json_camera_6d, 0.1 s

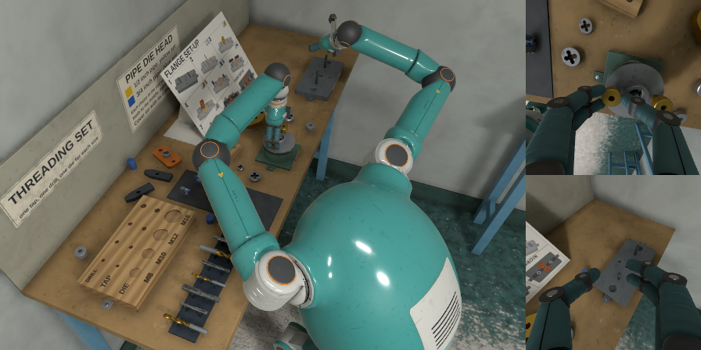R 205 -438 1443, -19 -12 97, 97 -19 17, 37, tips 0 -27 145, 12 26 146, -12 26 146. L 38 -108 1294, 0 67 74, 22 -72 65, 20, tips 0 18 145, 12 -19 146, -12 -19 146. Base. Camera 980, 0 -67 -74
{"right": {"position": [0.205, -0.438, 1.443], "rotation": [-0.164, -0.975, -0.151, 0.968, -0.189, 0.167], "gripper": 0.037, "thumb": [0.000, -0.027, 0.145], "index": [0.012, 0.026, 0.146], "middle": [-0.012, 0.026, 0.146]}, "left": {"position": [0.038, -0.108, 1.294], "rotation": [-0.976, -0.162, 0.147, 0.219, -0.724, 0.654], "gripper": 0.020, "thumb": [0.000, 0.018, 0.145], "index": [0.012, -0.019, 0.146], "middle": [-0.012, -0.019, 0.146]}, "base": [0.000, 0.000, 0.000]}

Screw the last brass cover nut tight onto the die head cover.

{"right": {"position": [0.206, -0.438, 1.443], "rotation": [-0.164, -0.975, -0.150, 0.968, -0.188, 0.168], "gripper": 0.037, "thumb": [0.000, -0.028, 0.145], "index": [0.012, 0.026, 0.146], "middle": [-0.012, 0.027, 0.147]}, "left": {"position": [0.040, -0.107, 1.295], "rotation": [-0.996, 0.062, -0.057, -0.084, -0.740, 0.668], "gripper": 0.025, "thumb": [0.000, 0.021, 0.145], "index": [0.012, -0.022, 0.146], "middle": [-0.012, -0.020, 0.146]}, "base": [0.000, 0.000, 0.000]}
